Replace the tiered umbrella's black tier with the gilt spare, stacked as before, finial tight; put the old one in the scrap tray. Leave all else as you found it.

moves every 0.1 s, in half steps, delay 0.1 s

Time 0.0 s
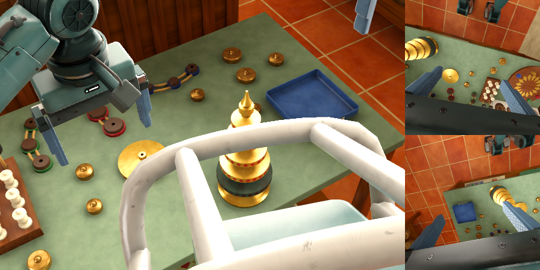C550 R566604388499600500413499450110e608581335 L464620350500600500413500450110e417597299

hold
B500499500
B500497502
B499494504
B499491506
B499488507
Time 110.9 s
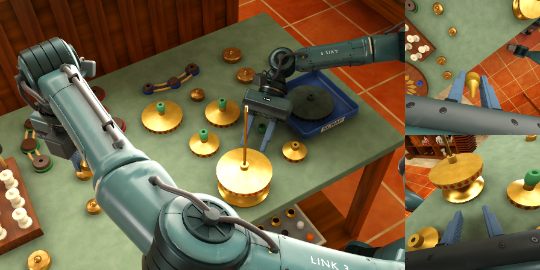C550 R521719420461550422410500545038e615673452 L450650361500600500591500459027e494602300

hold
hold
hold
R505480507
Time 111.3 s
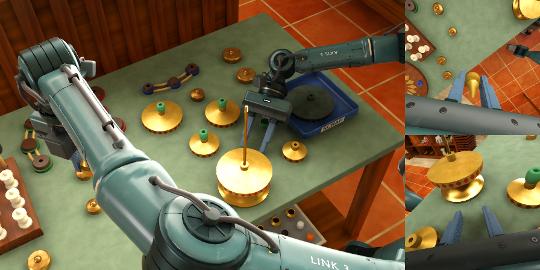C550 R522719420461550422411500545038e615674452 L450650361500600500591500459027e494602300

R509460516502502499500
R522454538507510495500
R535460561512520492500
R546462577515528490500
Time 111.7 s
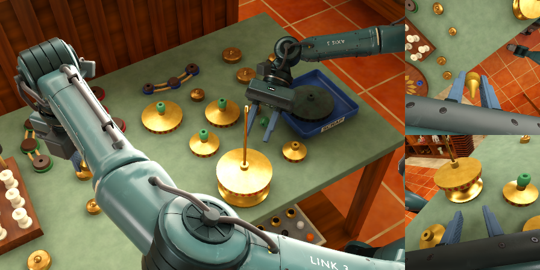C550 R524713424460552425412500547038e619670455 L450651361500600500591500459027e494602300

R550464582515530490500
R542470568513524491500
R529478548510516493500
R514488524505508497500
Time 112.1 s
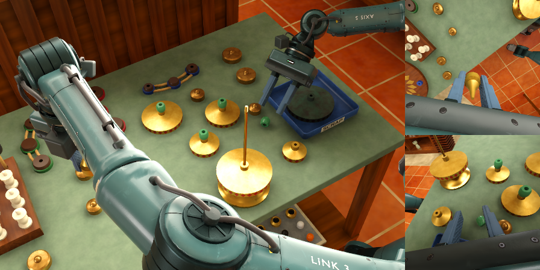C550 R534705440450563441424501565038e634659460 L450650361500600500591500459027e494602300

hold
hold
hold
R500502500505498497517
R499504498514496493500
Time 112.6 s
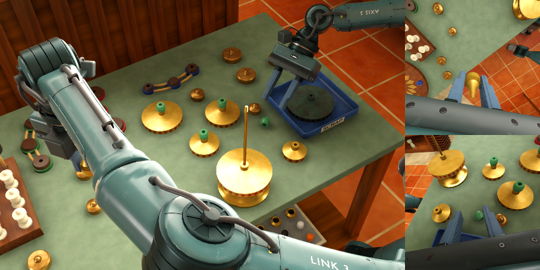C550 R535704442450565443425500566038e636656461 L450650361500600500591500459027e494602300

R495504496521492488500
R493502497525490483500
R493504497528490481500
R494504499531490481500
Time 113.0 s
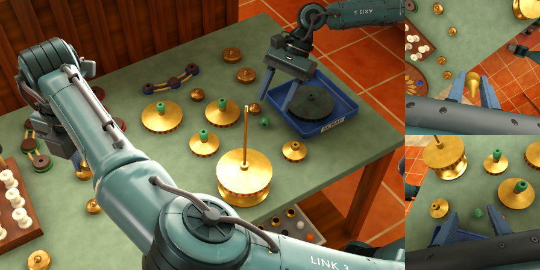C550 R535705442460577451421499562055e632655461 L450650361500600500591500459027e494602300

R495504496531490481500
R494502499531492481500
R494502499529490482500
R494502499529490482500
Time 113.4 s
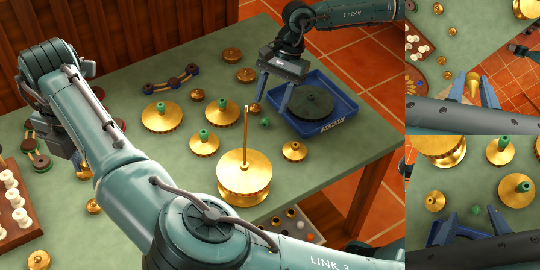C550 R533706441475591467417497556055e623654462 L450650361500600500591500459027e494602300

R494502499530490479500
R494500499530490479500
R494500499529492482500
R496500501527492483500
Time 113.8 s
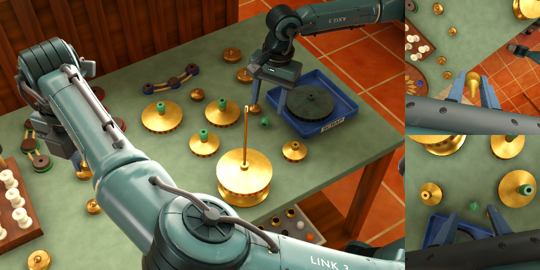C550 R532706441491599486413499549055e613653462 L450651361500600500591500459027e494602300

R496498501522492487500
R497498499515494490500
R499500498508498494500
R500500500
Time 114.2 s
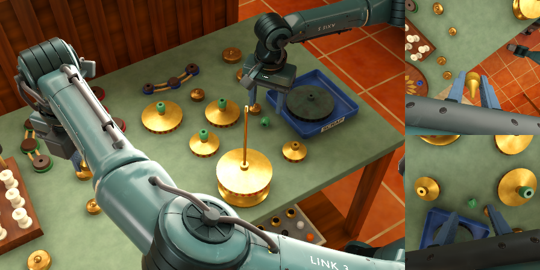C550 R532706441500600499411500545055e605652460 L450651361500600500591500459027e494602300

hold
hold
R500508500506494498482
R502516499514488495500
R503524498521484492500
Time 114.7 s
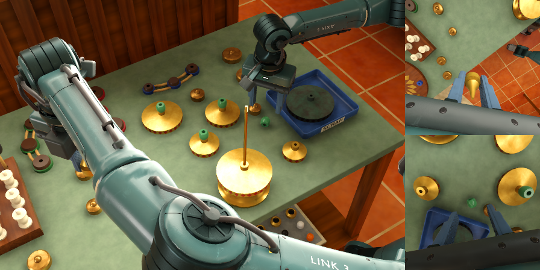C550 R532706442501600502410500544051e604652460 L450650361500600500591500459027e494602300

R503528501526480492500
R503528501525480490500
R501526502521484492500
R500528500514490495500
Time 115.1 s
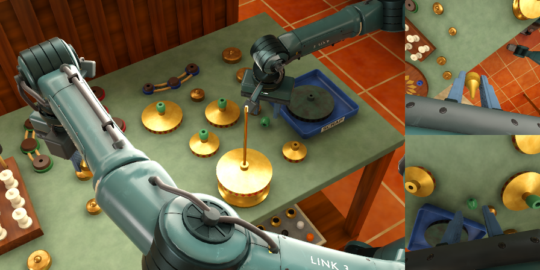C550 R532712441506598519405500531037e599653458 L450650361500600500591500459027e494602300

R501534497
R501536497
R500534500
R500522500
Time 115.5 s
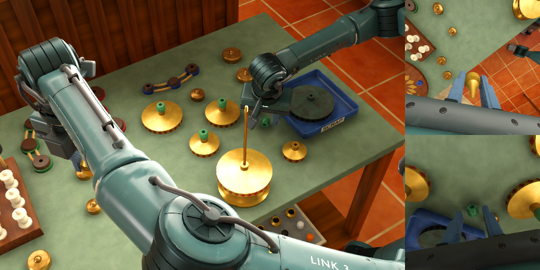C550 R532718441507597525404500527037e597656456 L450650361500600500591500459027e494602300

hold
R500500500
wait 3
R499500503500500500463
hold
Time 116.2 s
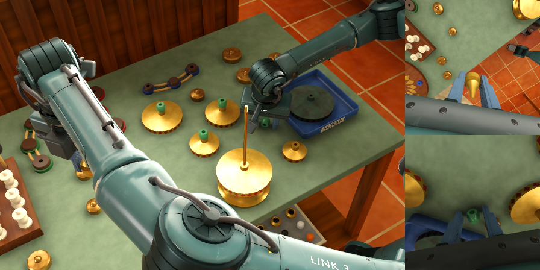C550 R532721441507597525404500527037e597657456 L450650361500600500591500459027e494602300

hold
hold
hold
hold
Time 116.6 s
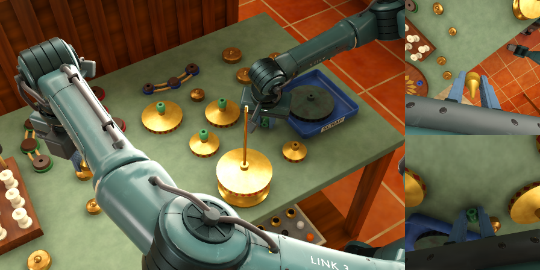C550 R532721442507597525404500527021e597657456 L450650361500600500591500459027e494602300

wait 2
R500478500
R500454500
R499434496
R498430490496500501500
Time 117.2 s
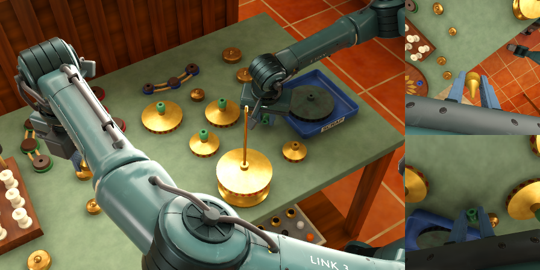C550 R532718442507597525404500527020e597655457 L450651361500600500591500459027e494602300

R493434483486500505500
R491444477474502508500
R488450469469504512500
R488448465465504512500
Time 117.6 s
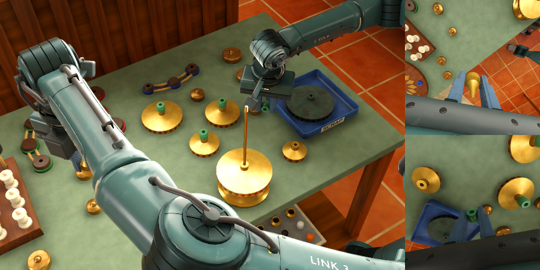C550 R531705439505598518404499527020e598650459 L450651361500600500591500459027e494602300

R487446460465504512500
R487446460465504512500
R487446460465504512500
R485446461465504512500
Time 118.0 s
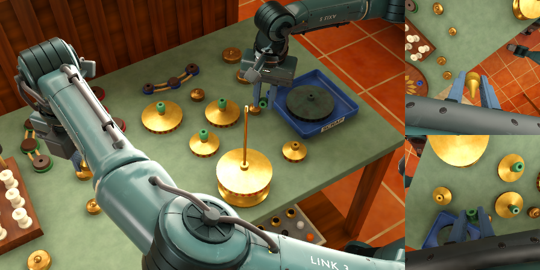C550 R528692430494599491405497531020e601649460 L450650361500600500591500459027e494602300

R485444461465504512500
R485444461465504512500e511494505
R487442463463504513500
R487442463463504513500
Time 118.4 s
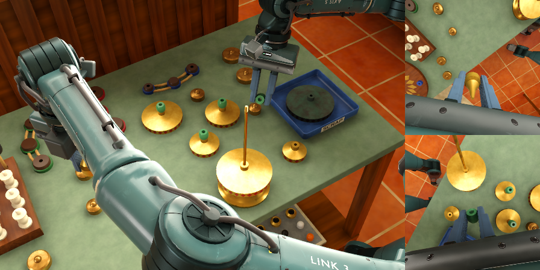C550 R525680422484593467406496534020e603649461 L450650361500600500591500459027e494602300

R485442461465502512500
R485442461465502512500
R485440461465504512500
R487440463463504513500
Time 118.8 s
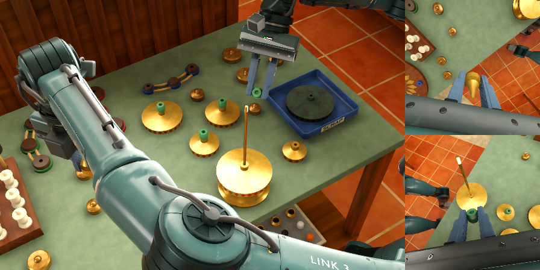C550 R522668414475579445407496537020e605649461 L450651361500600500591500459027e494602300

R487444463463504513500
R488450465465504512500
R489456466465504512500
R489462471468502513500
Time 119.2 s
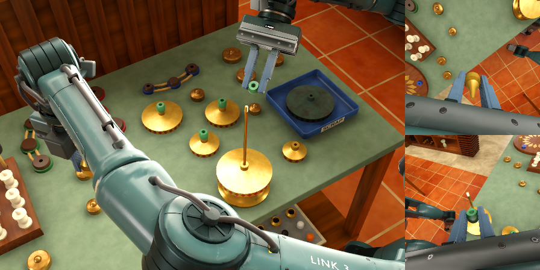C550 R519656407466560428409498541020e606653460 L450651361500600500591500459027e494602300

R491474477474502511500
R492482481479502508500
R491486472479502508500
R489488466477502509500
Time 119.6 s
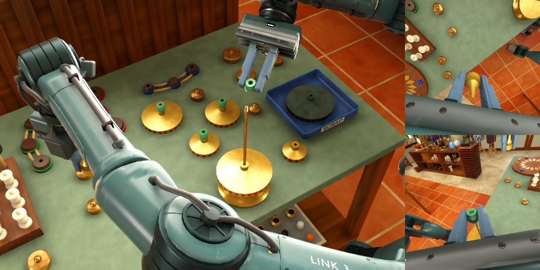C550 R517651402461543419410498543020e606658459 L450651361500600500591500459027e494602300

R490496468479502508500
R491502477483502507500
R495504489491502504500
hold
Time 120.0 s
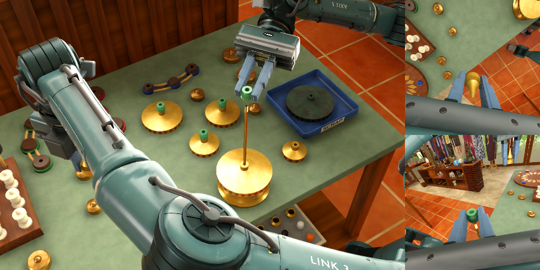C550 R514649395457527414410500544020e606664456 L450650361500600500591500459027e494602300

R500500500
hold
R500502500
R502512499
R503520501
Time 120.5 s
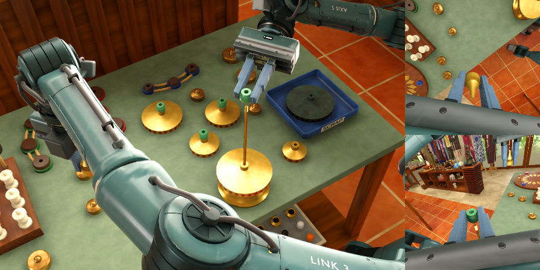C550 R514649395457526414411500545020e606665455 L450650361500600500591500459027e494602300

R501522502
R499516503
R500514500
R500514500
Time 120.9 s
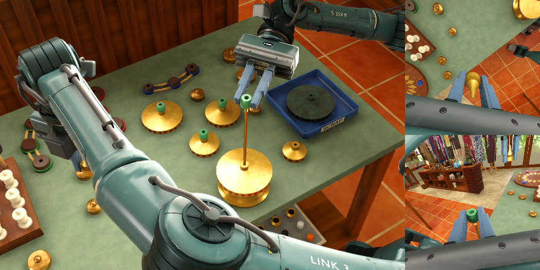C550 R514654395457526414411500545020e607666455 L450650361500600500591500459027e494602300

hold
R500502500
hold
hold
R500524500
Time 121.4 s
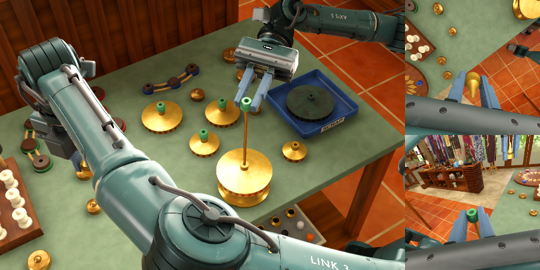C550 R514655395457526414411500545020e608667455 L450650361500600500591500459027e494602300

R500550500
R500574500
R500584500
R500592500
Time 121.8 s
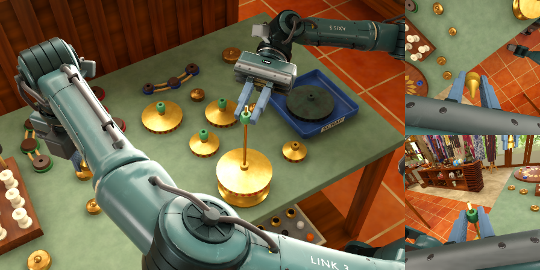C550 R514666395457526413411500545020e610671453 L450650361500600500591500459027e494602300

R500594500
R500594500
R500592500502500499500
R502578499
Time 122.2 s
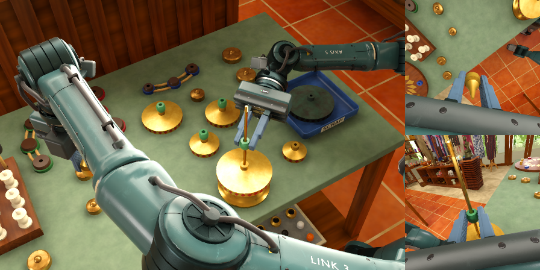C550 R514686395457525413411500545020e613678448 L450650361500600500591500459027e494602300

R502562499
R500542500
R500526500
R500512500
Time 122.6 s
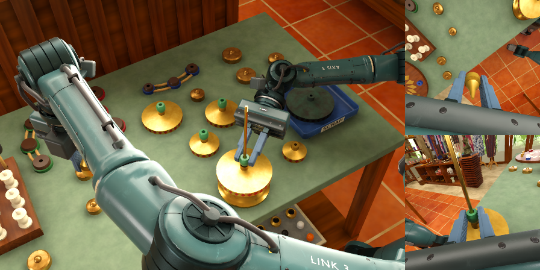C550 R514698395457526414411500545020e613682444 L450650361500600500591500459027e494602300

hold
hold
R500502500500500500518
hold
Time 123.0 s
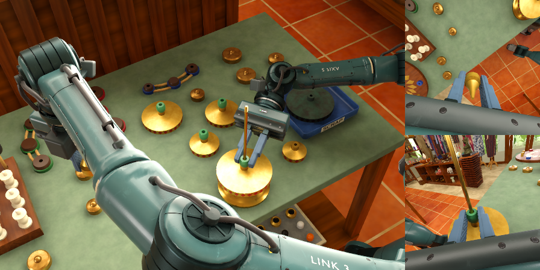C550 R514698395457526414411500545020e613683444 L450650361500600500591500459027e494602300

hold
hold
hold
hold
hold
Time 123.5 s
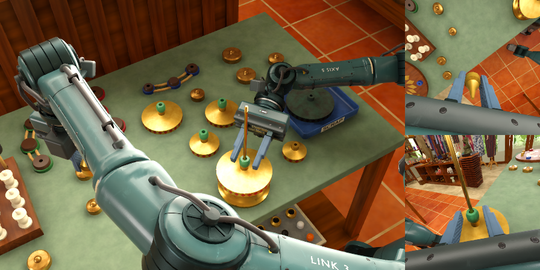C550 R514699395457526414411500545038e613683444 L450650361500600500591500459027e494602300

hold
R509490520
R519480541
R524476563
R522478574500500500540
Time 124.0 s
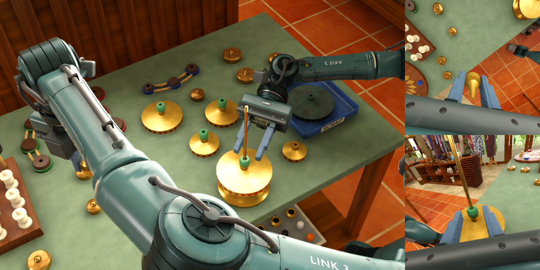C550 R517696400457526414411500545038e615681446 L450650361500600500591500459027e494602300

R506486569501508497540
R486496554502516496540
R460506547505524494540
R440512551507532493540
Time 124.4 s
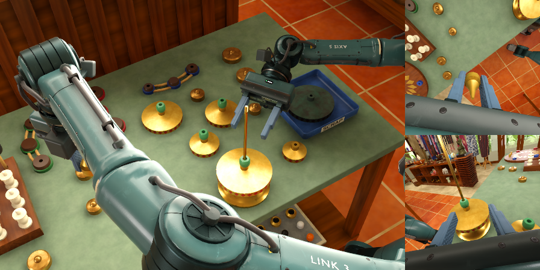C550 R518694413452527416413501550060e619677449 L450650361500600500591500459027e494602300

R429516552506536491540
R426516554506538491532
R426516554507536493500
R427516556507536493500
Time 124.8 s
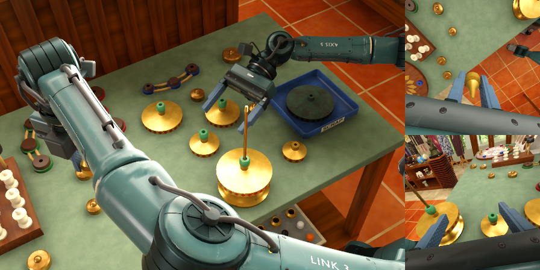C550 R504696424436534431428503569096e614676449 L450650361500600500591500459027e494602300

R427516556507538493500
R427516556509538492500
R428518555508538490500
R428518555506536491500
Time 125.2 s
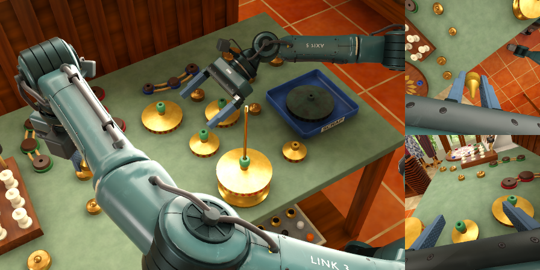C550 R489700436423541452448503586110e606674449 L450650361500600500591500459027e494602300

R430518553507536493500
R435516550507534493500
R448512541505528494500
R464508530504520495500
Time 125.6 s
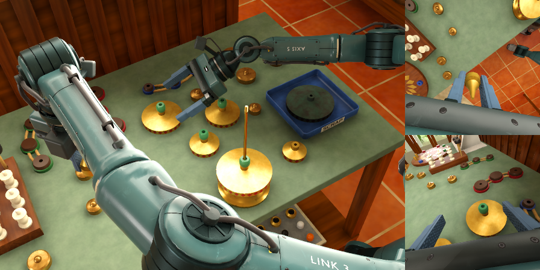C550 R474704448416548477474501597110e595671447 L450650361500600500591500459027e494602300

R481504515503512498500
hold
hold
R500500500
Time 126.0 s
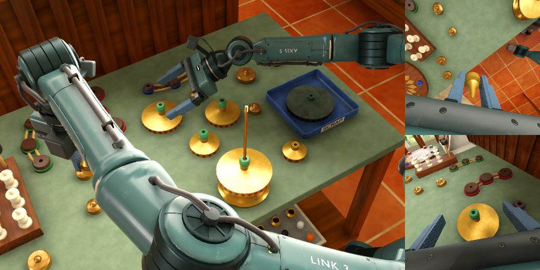C550 R470705451415550483481500598110e591669446 L450650361500600500591500459027e494602300

R497504499
R490522500
R482540498
R479552495
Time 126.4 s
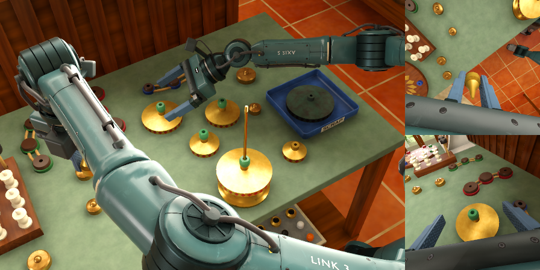C550 R469707451415550483481500598110e589670445 L450650361500600500591500459027e494602300

R482552495
R488548496
R492540498
R494522499
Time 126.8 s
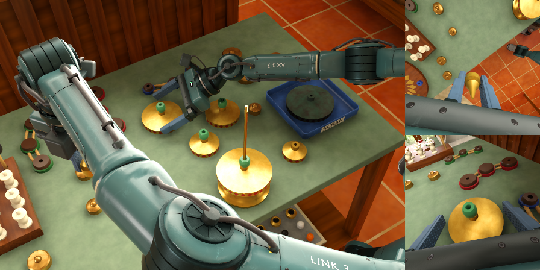C550 R465717450415550483481500598110e582673438 L450650361500600500591500459027e494602300

hold
hold
hold
R500500500500500500460
R500500500500500500460
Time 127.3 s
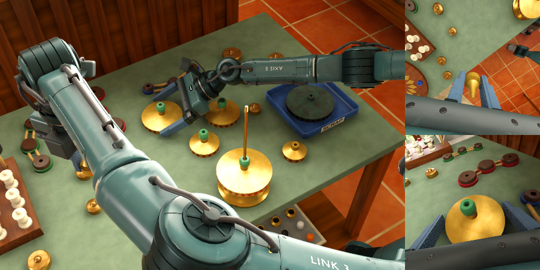C550 R465719450415550483481500598110e581673435 L450650361500600500591500459027e494602300

R500500500499500498460
R500500500500500500490
R500500500500500500490
R500500500500500500490
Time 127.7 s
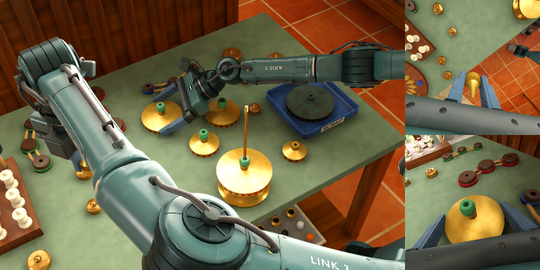C550 R465719450415550483481500598102e580673435 L450650361500600500591500459027e494602300

hold
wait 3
R500478500
R500454500
R505422494500496500500
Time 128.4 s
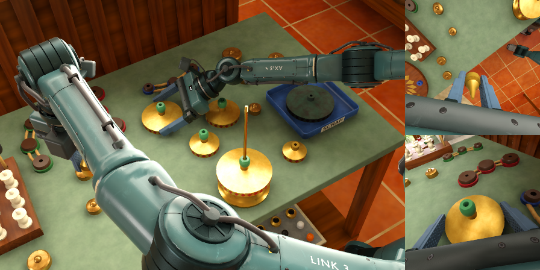C550 R465718450415550483481500598102e581673436 L450651361500600500591500459027e494602300

R515408483500492500500
R526400470500484500500
R536406458500476500500
R543408450498472501500
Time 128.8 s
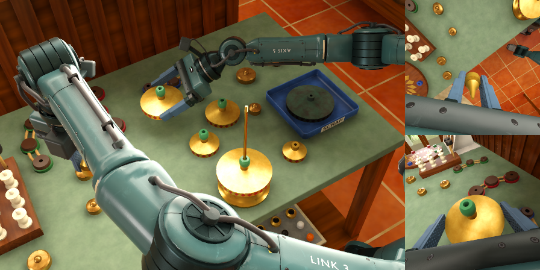C550 R467703448416550481478500597102e588667446 L450651361500600500591500459027e494602300

R544412448498470501500
R544410448500470500500
R544412448500470500500
R547412448498472501500
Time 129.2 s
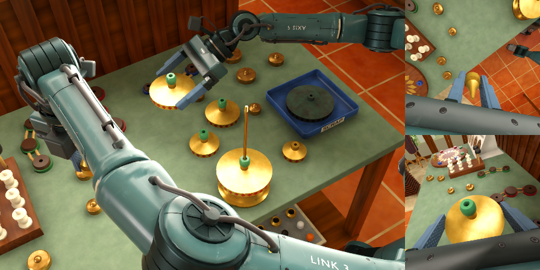C550 R477682436422551463457500590102e594661453 L450651361500600500591500459027e494602300

R547410448498470501500
R545410449500470500500
R547412448500470500500
R551416443498470501500
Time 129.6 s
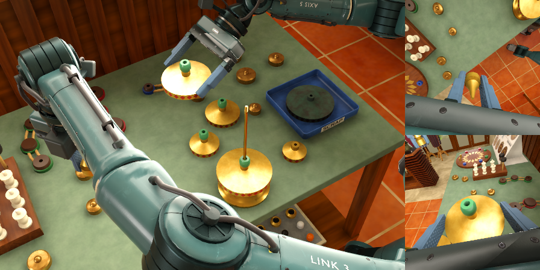C550 R486665425432551447439500579102e597655456 L450650361500600500591500459027e494602300

R557426438498468501500
R564444431498468501500
R570462425499468503500
R575484421500468500500
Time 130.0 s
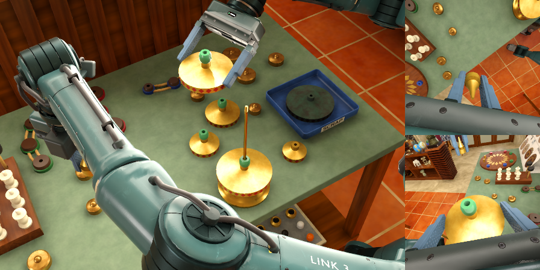C550 R496651414443550435425501567102e597651458 L450651361500600500591500459027e494602300

R571502424500470500500
R557508441498476501500
R539508458498484501500
R520504479
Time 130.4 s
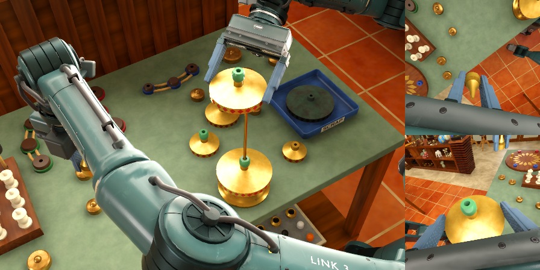C550 R510649398457551425413500549102e600653459 L450650361500600500591500459027e494602300

R507502493
hold
hold
R500516500
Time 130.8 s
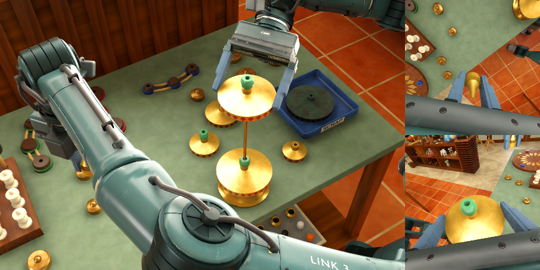C550 R514650394461550423411500545102e600653459 L450651361500600500591500459027e494602300

R500532500
R500534500
R500526500
R500522500
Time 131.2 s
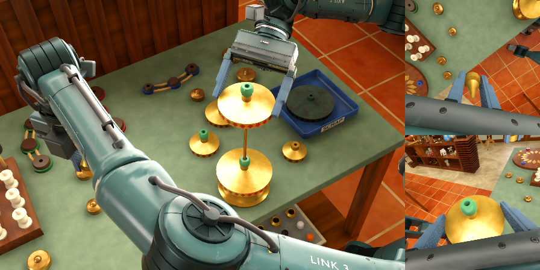C550 R514655394461550423411500545102e602656458 L450651361500600500591500459027e494602300

R500518500
R500510500
hold
hold
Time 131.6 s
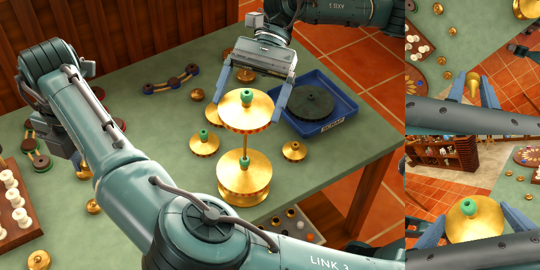C550 R514658394461550423411500545102e603657458 L450650361500600500591500459027e494602300

R500520500
R500542500500498500500
R500566500
R500576500
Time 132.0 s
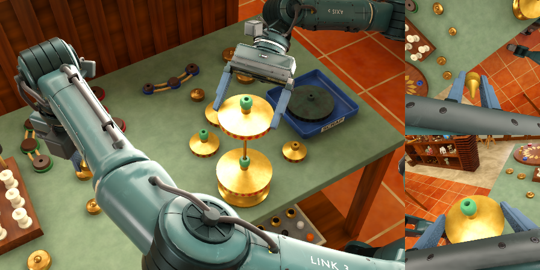C550 R514663394461550423411500545102e604659457 L450650361500600500591500459027e494602300

R500584500
R500584500
R500584500
R501582502
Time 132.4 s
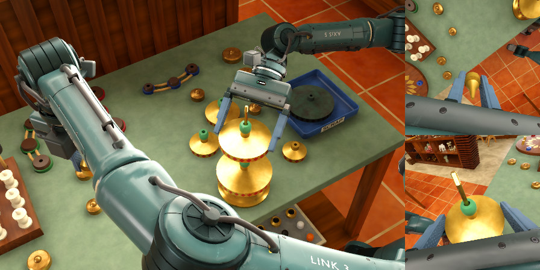C550 R514682394462550422410500544102e607666455 L450650361500600500591500459027e494602300

R501568502
R500550500
R500532500
R502520499
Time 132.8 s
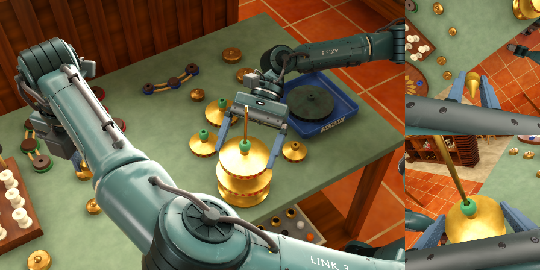C550 R514694394462550422410500544102e609672452 L450650361500600500591500459027e494602300

R502510499
hold
hold
R500502500500500500514
hold
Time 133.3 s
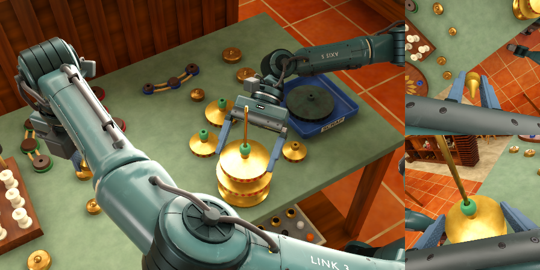C550 R514697394461550422410500544102e609673451 L450650361500600500591500459027e494602300

hold
hold
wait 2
R507490517
R516482537
